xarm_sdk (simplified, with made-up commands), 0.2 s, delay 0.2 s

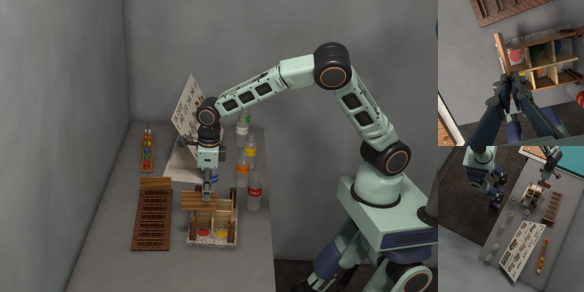R 528 -117 187, 1 -1 -100, -25 -97 1, 5. Base. Camera 805 1112 1110, -21 -83 -51, -97 22 4
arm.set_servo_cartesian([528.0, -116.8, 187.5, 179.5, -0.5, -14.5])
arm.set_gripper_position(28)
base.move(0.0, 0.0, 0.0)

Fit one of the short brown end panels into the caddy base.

arm.set_servo_cartesian([489.1, -93.2, 172.8, 179.6, 0.0, -16.0])
arm.set_gripper_position(0)
